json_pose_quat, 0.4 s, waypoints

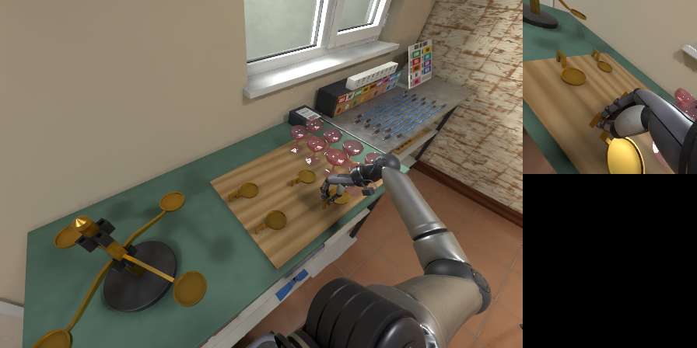R 318 -476 83, -7 33 -94, 98 22 0, 2, tips 14 31 104, 17 47 106, 3 45 105, -11 42 101. Base. Head -37 46. Camera 113 -51 638, 56 -41 -72, -60 -80 0
{"arm": {"position": [0.318, -0.476, 0.083], "rotation": [0.134, -0.615, -0.770, -0.108], "gripper": 0.002, "thumb": [0.014, 0.031, 0.104], "index": [0.017, 0.047, 0.106], "middle": [0.003, 0.045, 0.105], "ring": [-0.011, 0.042, 0.101]}, "base": [0.000, 0.000, 0.000], "head": [-0.641, 0.802]}

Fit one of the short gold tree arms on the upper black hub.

{"arm": {"position": [0.374, -0.456, 0.159], "rotation": [0.142, -0.415, -0.895, -0.079], "gripper": 0.000, "thumb": [0.015, 0.059, 0.091], "index": [0.017, 0.028, 0.097], "middle": [0.004, 0.038, 0.101], "ring": [-0.010, 0.039, 0.100]}}
